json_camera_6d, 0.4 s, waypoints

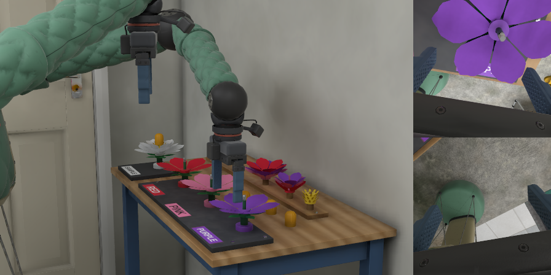R -120 -88 1357, 1 98 21, 4 21 -98, 110. L 47 121 1582, 0 98 20, 36 19 -91, 110. Camera 565, -1 -98 -21
{"right": {"position": [-0.120, -0.088, 1.357], "rotation": [0.999, -0.015, 0.040, 0.043, 0.213, -0.976], "gripper": 0.110}, "left": {"position": [0.047, 0.121, 1.582], "rotation": [0.932, -0.069, 0.357, 0.364, 0.190, -0.912], "gripper": 0.110}}

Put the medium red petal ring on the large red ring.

{"right": {"position": [-0.121, -0.089, 1.357], "rotation": [0.999, -0.016, 0.040, 0.042, 0.212, -0.976], "gripper": 0.110}, "left": {"position": [0.082, 0.078, 1.731], "rotation": [0.960, -0.057, 0.275, 0.280, 0.202, -0.938], "gripper": 0.090}}
